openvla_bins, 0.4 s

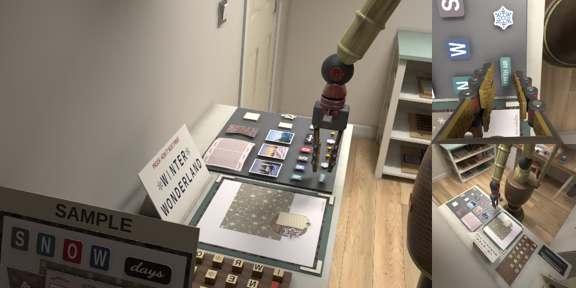R 304 56 1381, -3 89 46, 95 16 -26, 27. Base. Camera 729, 4 -89 -45

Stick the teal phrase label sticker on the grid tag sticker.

128 127 130 128 128 128 52 128 128 128
